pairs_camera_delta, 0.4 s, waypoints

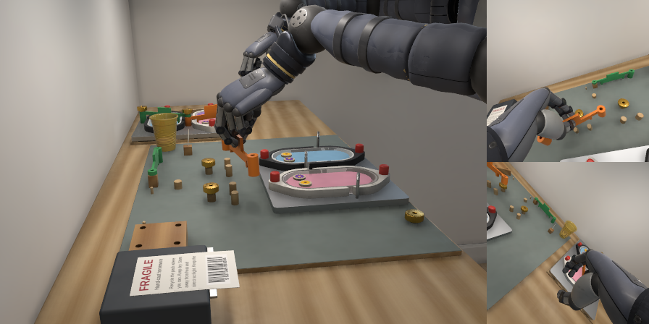R 47 -214 1250, 3 94 33, -94 14 -32, 34, tips 15 22 124, 24 71 126, 6 71 125, -10 40 66, -22 39 60. L -11 -44 809, -7 81 58, 95 -12 28, 0, tips 15 -39 124, 23 -54 125, 6 -53 125, -10 -43 56, -22 -41 51. Base. Camera 360, -3 -94 -33

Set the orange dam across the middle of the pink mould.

R: grip=-1 thumb thumb_x=+0 thumb_y=+0 thumb_z=+0 index index_x=+0 index_y=+0 index_z=+0 middle middle_x=+0 middle_y=+0 middle_z=+0 ring ring_x=+0 ring_y=+0 ring_z=+0 little little_x=+0 little_y=+0 little_z=-1 | L: position x=+163 y=-12 z=+28 rotation rx=-0.2 ry=-10.7 rz=-4.5 thumb thumb_x=+2 thumb_y=-19 thumb_z=-7 index index_x=-2 index_y=+9 index_z=-3 middle middle_x=-1 middle_y=+11 middle_z=-5 ring ring_x=+0 ring_y=+0 ring_z=+0 little little_x=+1 little_y=+0 little_z=+1 | base forward=+0 left=+0 turn_left=+0.0
